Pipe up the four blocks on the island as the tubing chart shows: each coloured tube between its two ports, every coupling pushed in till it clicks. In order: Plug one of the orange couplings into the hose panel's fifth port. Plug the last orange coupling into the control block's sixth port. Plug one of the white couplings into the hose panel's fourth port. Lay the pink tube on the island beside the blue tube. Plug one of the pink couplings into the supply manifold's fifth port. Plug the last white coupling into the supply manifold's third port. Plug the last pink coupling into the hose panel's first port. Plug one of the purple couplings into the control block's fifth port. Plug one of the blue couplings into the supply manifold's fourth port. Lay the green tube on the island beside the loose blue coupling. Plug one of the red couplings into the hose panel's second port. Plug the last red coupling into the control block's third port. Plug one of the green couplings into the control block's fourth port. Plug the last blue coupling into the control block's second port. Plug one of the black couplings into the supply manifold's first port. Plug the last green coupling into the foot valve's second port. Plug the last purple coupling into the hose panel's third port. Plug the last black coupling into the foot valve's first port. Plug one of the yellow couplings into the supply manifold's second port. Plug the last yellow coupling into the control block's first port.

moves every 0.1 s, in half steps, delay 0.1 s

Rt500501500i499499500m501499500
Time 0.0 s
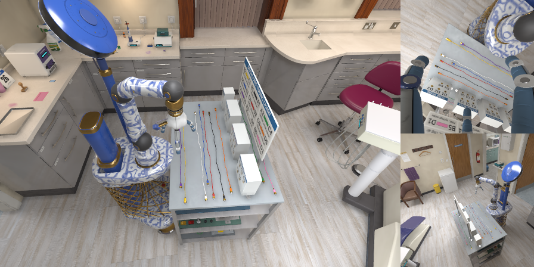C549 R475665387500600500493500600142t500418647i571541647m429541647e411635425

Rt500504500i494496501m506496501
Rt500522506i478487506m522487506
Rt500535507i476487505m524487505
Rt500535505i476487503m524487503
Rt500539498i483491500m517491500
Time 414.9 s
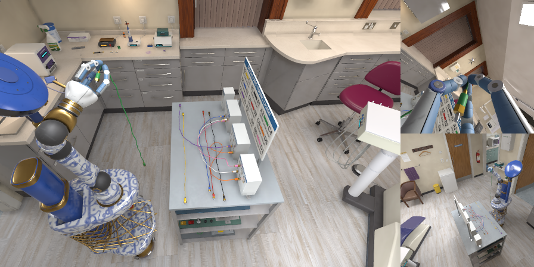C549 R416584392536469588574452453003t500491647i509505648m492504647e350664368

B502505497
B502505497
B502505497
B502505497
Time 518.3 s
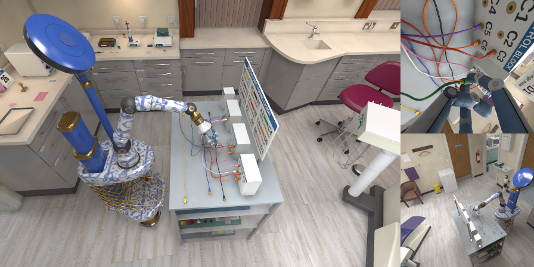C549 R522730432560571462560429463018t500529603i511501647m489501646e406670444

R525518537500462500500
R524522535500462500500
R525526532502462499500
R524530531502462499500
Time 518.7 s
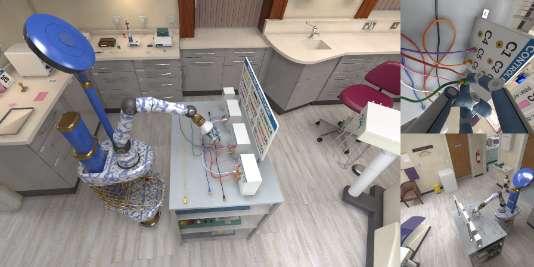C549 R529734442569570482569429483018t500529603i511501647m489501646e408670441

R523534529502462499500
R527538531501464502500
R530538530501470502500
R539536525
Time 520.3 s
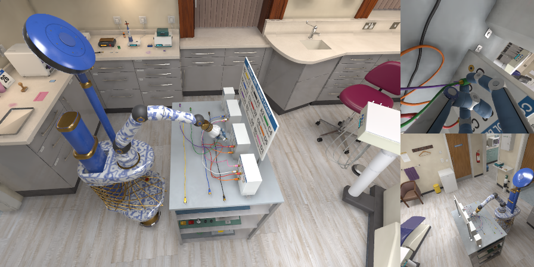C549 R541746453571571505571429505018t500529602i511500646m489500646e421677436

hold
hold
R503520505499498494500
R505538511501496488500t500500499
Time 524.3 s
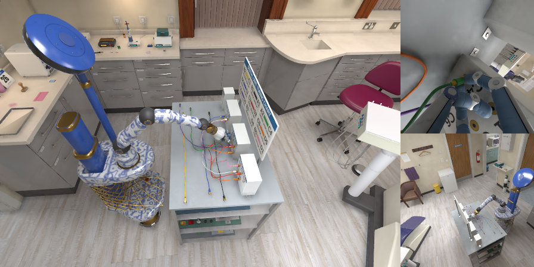C549 R551752455575566508566425507019t500529602i509496641m489491641e429683437

hold
hold
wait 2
R494504501500500500500t500499498
R480504501501502502500i487500494m514504495
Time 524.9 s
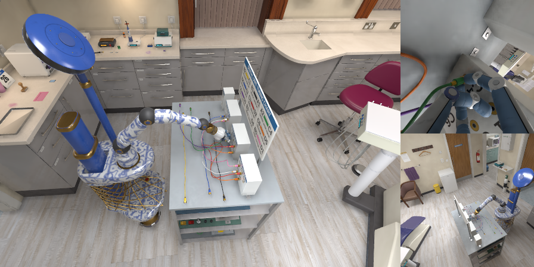C549 R551752455575566508566425507019t500529603i509497641m489491641e429683437

R473504500499502503500t500499498i487497493m515501493
R468500498500502504500m516499491
R469490495500502504500
R473478491499504507500
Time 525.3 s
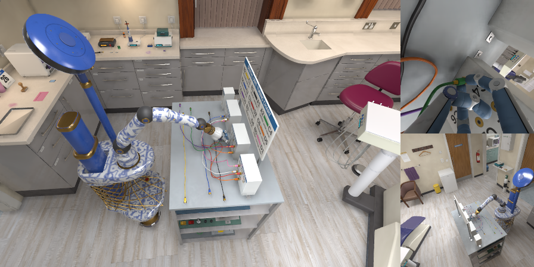C549 R546753455574567507567426506017t500528600i509500643m488494642e426680437

R479468488
R487464487500502504500
R494476492
R499490498
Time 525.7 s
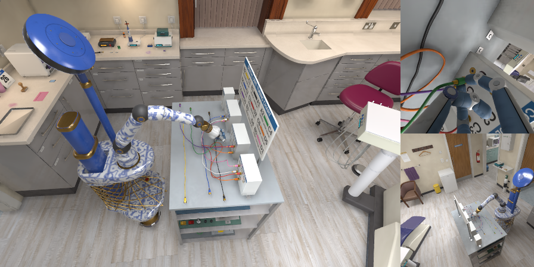C549 R541747453571570505570429505017t500527600i509499643m488493642e421677436

hold
hold
Rt500500499i488499494m515504495
Ri484500491m517503492
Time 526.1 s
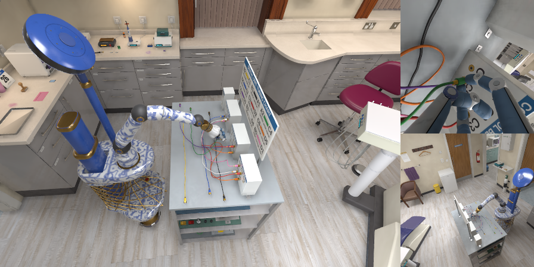C549 R541746453571570505570429505017t500528600i509499643m488494642e420677436

Rm517502492
Rt500500501i485497491
Rt500500502i486495491
Rt500501502
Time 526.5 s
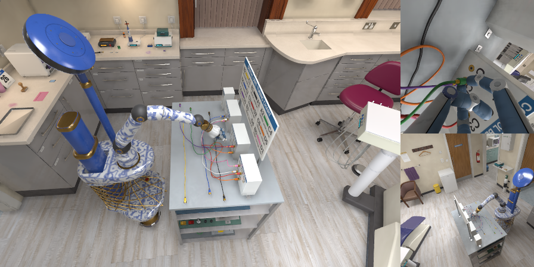C549 R541746453571570505570429505017t500528600i507502643m488494643e420677436

Ri487495492
hold
hold
R478490504501498502500
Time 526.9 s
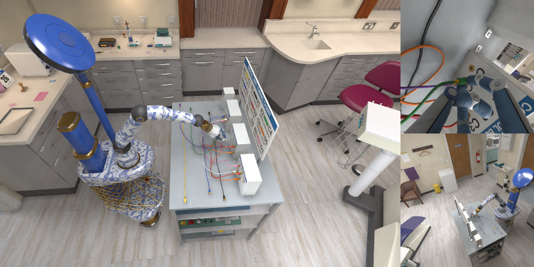C549 R541746453571570505570429505017t500529601i508502643m488494643e420677436

R456480510501494502500
R443468530500488500500
R441466552500484500500
R440478568500480500500
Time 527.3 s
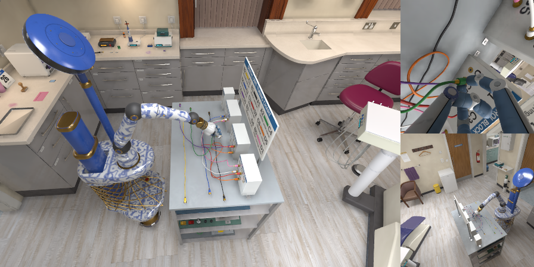C549 R531742457570570509570429509017t500529601i508502643m488494643e413673435

R439498570500480500500
R445530565501480502500
R452558557501480502500
R463574543501480502500
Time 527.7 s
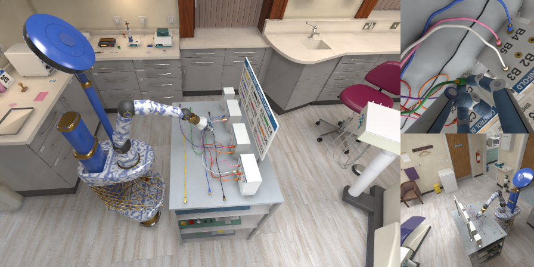C549 R519744471569570519568429519017t500529601i508502643m488494643e405669436

R470578535500482500500
R483566520500488500500
R493552508
R498530501501496502500
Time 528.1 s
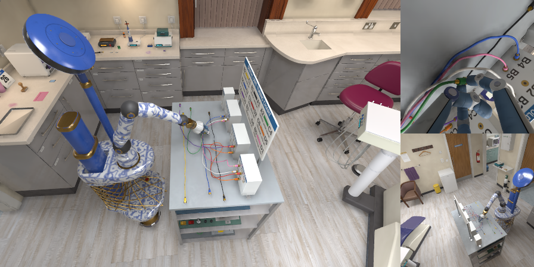C549 R514759477566570526565429526017t500529601i508502643m488494643e408670436

hold
hold
hold
Rt500500502i504503500m496503500
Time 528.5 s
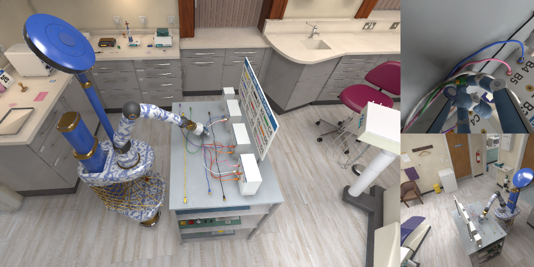C549 R513761477565571527565429527017t500529601i508502643m488494643e410671435

Rt500500501i506503500m494503500
Rt500499498m494503500
R500500500t500499498i506503500m494504500
Rt500499498i505504503m497508503
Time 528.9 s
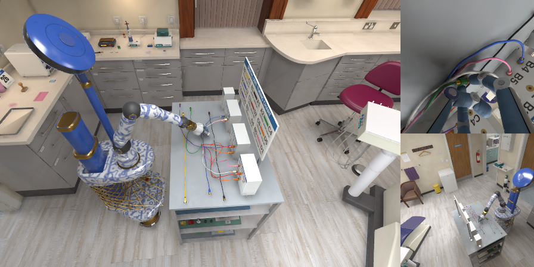C549 R513761477565571527565429527023t500528601i513505642m483497642e410671435

Ri503503504m500509504
Ri500502503m503507503
Rm503504501
Rt500500501m503502501
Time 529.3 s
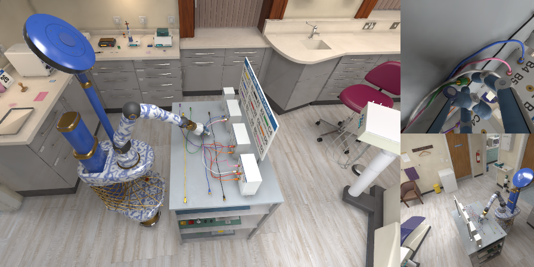C549 R513761477565571527565429527026t500528600i516508646m483507646e410671435

Ri499500501
Rt500501502
Rt500501502
hold
R496498497500496500500
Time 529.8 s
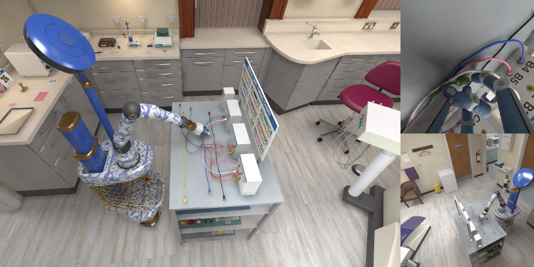C549 R513761477565571527565429527026t500529602i515508647m485508647e410671435

R490494494500490500500
R484496490500486500500
R485502492500484500500
R489510496500488500500
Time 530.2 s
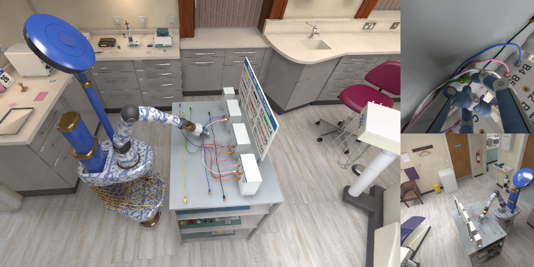C549 R511761476563571532563429532026t500529603i515508647m485508647e410671429

R495520498
R498518501
hold
Ri501499500
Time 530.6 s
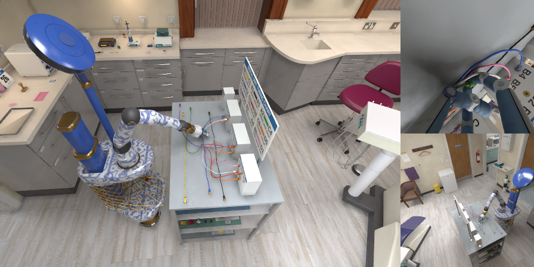C549 R510764476562570534562429534026t500529602i514510647m485509647e411672425

Ri502498499
R500504500i502497499m499498499
Ri502496499
R500504500i502495499m498497499
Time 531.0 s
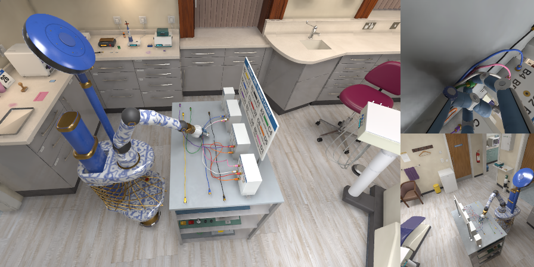C549 R510764476562570534562429534027t500529603i515510646m485509646e411673425

Ri495493500m505494500
Ri485489493m516489492
hold
Ri489490493m511491493
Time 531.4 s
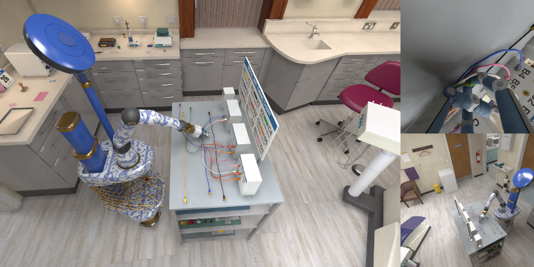C549 R510763476562570534561429534022t500529602i512507646m489507646e411672425

Rm510493494
Rm509493495
Ri490491494
hold
hold
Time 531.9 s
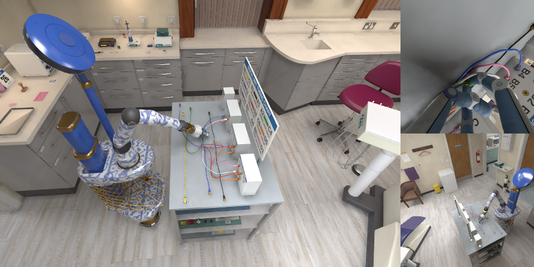C549 R510763476563570535561429534021t500529603i512506646m489506646e411672425

hold
R499506498t500499499
R499502498
hold
Rm509495495
Rt500501501i490494495
hold
Ri492498499m509497498
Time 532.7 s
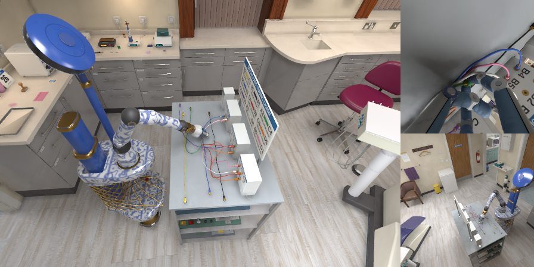C549 R510763476562570534561429534019t500528602i512504646m488504645e411672425

Ri484495493m516495493
Rt500500499
Rt500499498i484494492
hold
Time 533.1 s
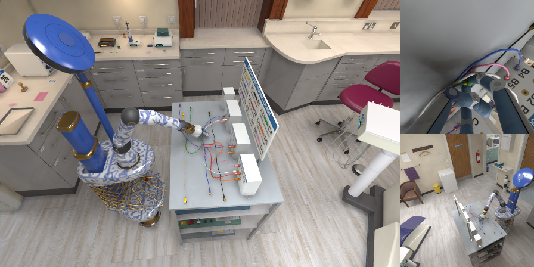C549 R510763476562570534561429534019t500528601i511504647m489504646e411672425

hold
Rt500500501m516495492
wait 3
R502482499500504500500t500500501
R504456496500508500500
R516430488500516500500t500500499i484497493m516498493
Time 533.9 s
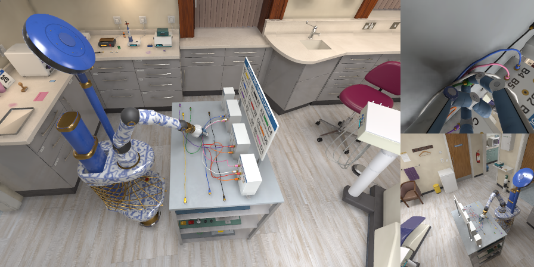C549 R510762476562570534562429534018t500528602i511502646m489502646e410672425

R527422473501522502500i484499493
R540422464500526500500
R552430452498526501500m516498492e500498513
R563456442498528501500
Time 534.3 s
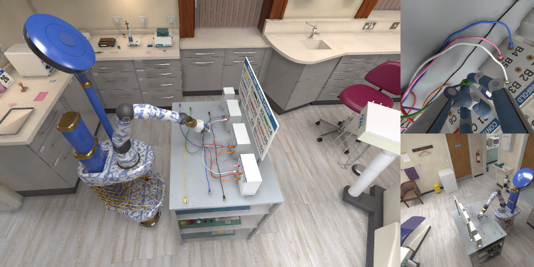C549 R517744470567571523567429523018t500528601i511502646m488502646e405669431

R571488432500528500500
R571512436499528498500
R568524444499524498500
R561526465499516498500
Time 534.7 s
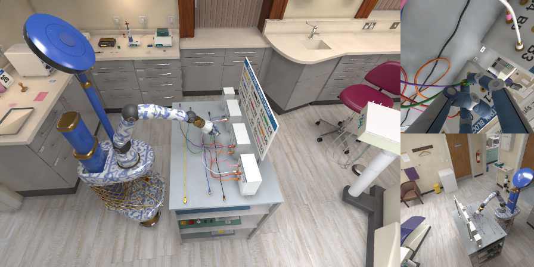C549 R530742457569571511570430511018t500528601i511502646m488502646e412672431

R549522482499510498500
R527512496
hold
hold
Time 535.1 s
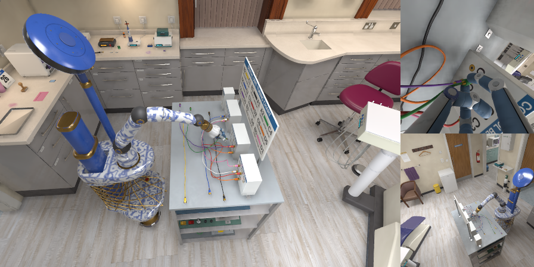C549 R540746453570571505571430505018t500528601i511502646m488502646e421677432

hold
Rt500500501i493500498m508501498
Ri483496489m519496489
R500500500
